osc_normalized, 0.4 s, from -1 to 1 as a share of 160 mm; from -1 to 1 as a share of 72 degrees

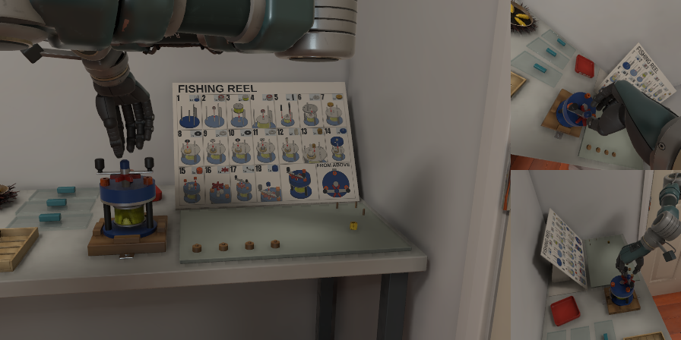R 475 -209 183, -1 -8 -100, 99 -11 0, 22, tips 15 28 125, 21 65 126, 4 65 125, -12 66 122, -28 68 109. Base. Camera -369 -321 361, 96 -14 -26, -14 -99 1

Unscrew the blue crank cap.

[0.001, 0.001, -0.131, -0.003, 0.000, 0.000, 0.55, 0.000, 0.000, 0.000, 0.000, 0.000, 0.000, 0.000, 0.000, 0.000, 0.000, 0.000, 0.000, 0.000, 0.000, 0.000, 0.000, 0.000, 0.000]
